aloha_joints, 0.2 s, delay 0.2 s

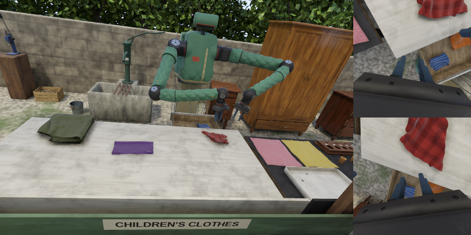R joints 56 19 -71 106 60 -98 45, 662 102 917, 1 8 -100, 53 -84 -6, 34. L joints 93 60 -116 120 83 -59 25, 636 268 920, 2 -19 -98, -56 -81 15, 33. Torso joints 766. Base. Camera 1838 -406 1565, -86 14 -48, 9 99 12
[1.623, 1.052, -2.024, 2.098, 1.452, -1.022, 0.445, 0.30, 0.977, 0.337, -1.240, 1.842, 1.046, -1.719, 0.786, 0.31, 0.766, 0.000, 0.000, 0.000]

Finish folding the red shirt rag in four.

[1.634, 1.059, -2.030, 2.023, 1.496, -1.001, 0.597, 0.30, 0.976, 0.265, -1.218, 1.719, 1.002, -1.750, 0.992, 0.31, 0.763, 0.000, 0.000, 0.000]
